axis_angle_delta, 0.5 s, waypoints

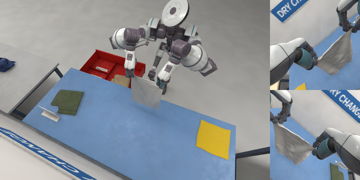R 858 -125 1305, 0 0 -100, 99 14 0, 0, tips 22 51 152, 31 69 154, 7 69 153. L 864 91 1302, 0 0 -100, -98 21 0, 0, tips 22 -51 151, 29 -70 154, 6 -68 152. Base. Camera 1394 120 2011, -50 -21 -84, -36 93 -2

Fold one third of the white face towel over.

right position: 0.0 -0.1 0.0; rotation: 1.00 -0.01 -0.09 0.1; thumb: 0.2 2.2 -0.9; index: -0.2 -1.7 -0.7; middle: 0.0 -0.6 -0.3
left position: 0.0 -0.1 0.0; rotation: 0.99 -0.09 0.06 0.1; thumb: 0.2 -1.8 -0.8; index: 0.0 1.4 -0.6; middle: 0.0 0.4 -0.2
base: 0.1 1.9 0.0
